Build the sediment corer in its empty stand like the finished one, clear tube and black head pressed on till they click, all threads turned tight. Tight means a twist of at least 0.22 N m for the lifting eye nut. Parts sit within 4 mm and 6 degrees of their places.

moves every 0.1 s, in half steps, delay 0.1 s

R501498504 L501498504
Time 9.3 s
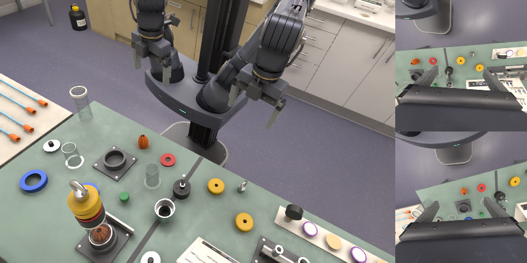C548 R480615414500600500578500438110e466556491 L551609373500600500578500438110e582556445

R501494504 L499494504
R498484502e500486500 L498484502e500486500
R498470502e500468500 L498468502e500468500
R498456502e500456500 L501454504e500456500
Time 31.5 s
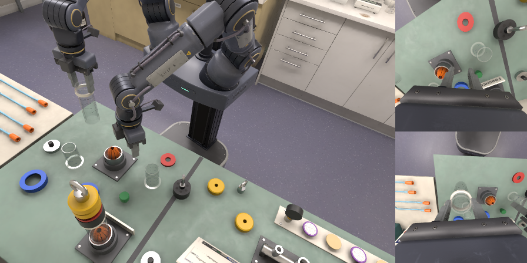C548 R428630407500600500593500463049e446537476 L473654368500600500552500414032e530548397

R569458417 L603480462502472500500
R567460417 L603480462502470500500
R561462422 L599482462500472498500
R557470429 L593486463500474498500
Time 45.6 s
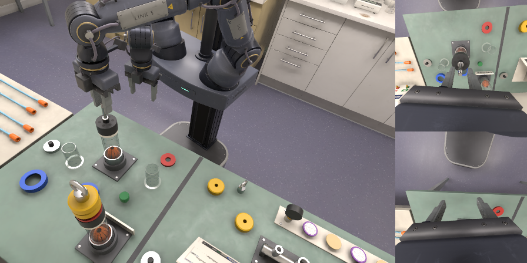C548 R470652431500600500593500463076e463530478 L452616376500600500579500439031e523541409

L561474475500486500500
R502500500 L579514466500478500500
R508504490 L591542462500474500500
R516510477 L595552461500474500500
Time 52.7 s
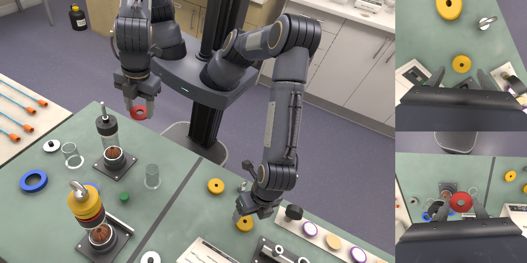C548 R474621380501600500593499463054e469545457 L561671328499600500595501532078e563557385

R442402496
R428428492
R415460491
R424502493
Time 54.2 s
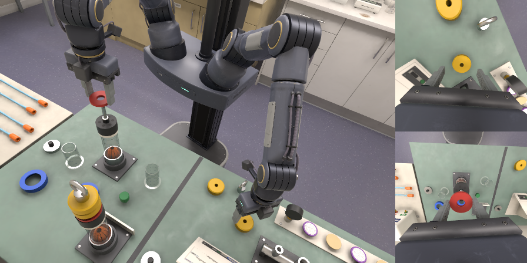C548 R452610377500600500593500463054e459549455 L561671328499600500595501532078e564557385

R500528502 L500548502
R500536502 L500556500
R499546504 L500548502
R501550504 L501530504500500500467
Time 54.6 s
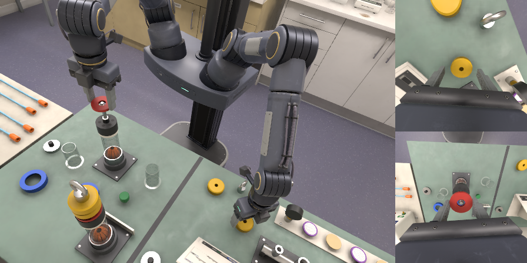C548 R452616377500600500593500463054e459549455 L561680328499600500595501532078e563563381

R499546504 L501514504
R499538504 L500504502
R499532504
R500524502
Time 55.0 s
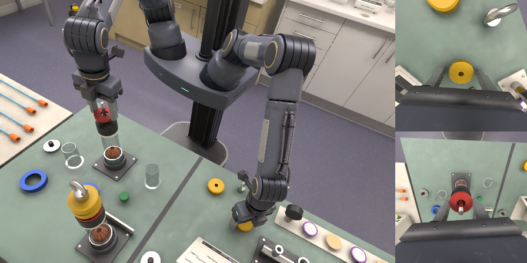C548 R452625377500600500593500463054e458551454 L561684328499600500595501532071e563566379

R500520502 L498498502
R501516504
R499508504
hold
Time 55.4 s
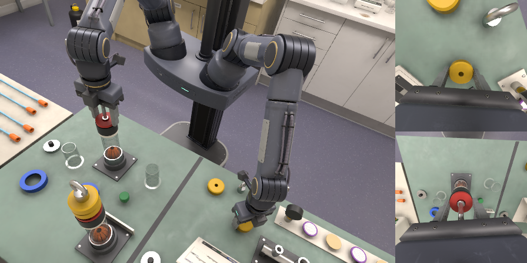C548 R452630377500600500593500463054e458552453 L561684328499600500595501532058e563566379

hold
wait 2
R500500502500500500520
hold
hold
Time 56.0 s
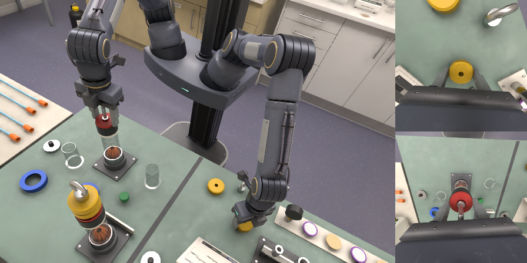C548 R452631377500600500593500462055e458552453 L561684328499600500595501532058e563566379

hold
hold
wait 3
R499484504 L500484502500498498500
R499470508500498500500 L498468502
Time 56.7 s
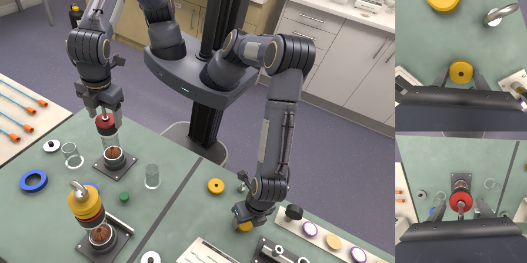C548 R452631377500600500593500462074e458552453 L561684328499600500595501532058e563566379

R503458526 L492438503e502464522
R504458548 L481412507e501450530
R508472580 L460402513500506500500
R507496600 L440410519500512500500
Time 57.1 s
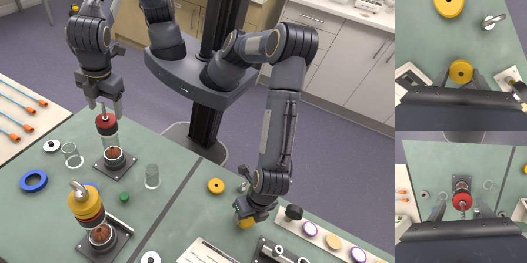C548 R452624381500600500593500463074e458547458 L560674328500600500595500533058e563559384

R502508613 L421422522500516500500
R489510614 L411432524500516500500
R471510611 L405442525500516500500
R453512604 L407444525500516500500
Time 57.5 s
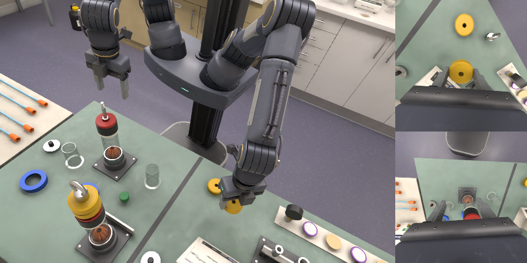C548 R453624402500600500593500463074e456534475 L545658332500600500597500523058e558548391

R435510593 L405444525500516500500
R427510582 L405442525500516500500
R429508569 L403442525498518500500
R439506555 L403442527500518500500
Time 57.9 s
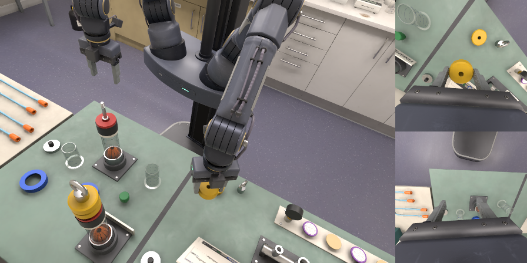C548 R441626421500600500593500463074e450529489 L525647336501600500599499512058e551543396

R456504538 L403442527500516502500
R474502525 L405444525500516502500
R490500514 L407444525500516500500
L407444526500516500500
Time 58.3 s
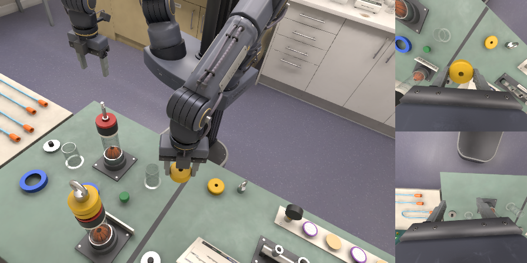C548 R431628430500600500593500463074e447528495 L505636342500600500600500500058e545541399

L404442533500518500500
L409444538500516500500
L410442544498516500500
L413442550498516502500
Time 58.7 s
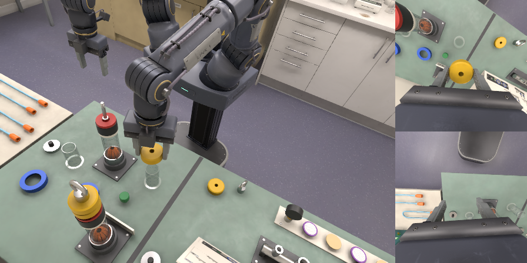C548 R430628430500600500593500463074e447528496 L486625348501600500599499488058e537541402

L419444559500518502500
L424444564500518500500
L431444567500516500500
L431446571500516500500
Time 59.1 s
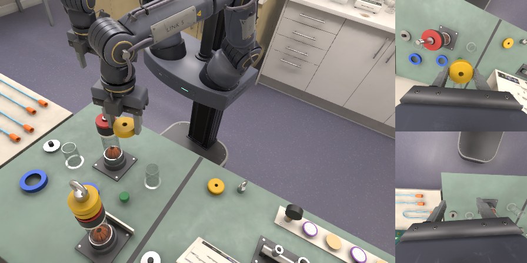C548 R430628430500600500593500463074e447528496 L469614359500600500597500476058e530540406

L437452570500516500500
L444462561500514500500
L459488546500510502500
L471514533500506502500
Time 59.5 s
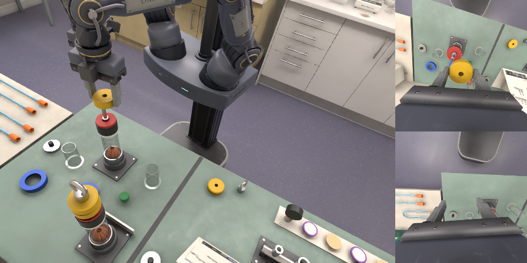C548 R430628430500600500593500463074e447528495 L456605372501600500594499465058e523539411

L487526519500504500500
L497520509
L502510502
hold
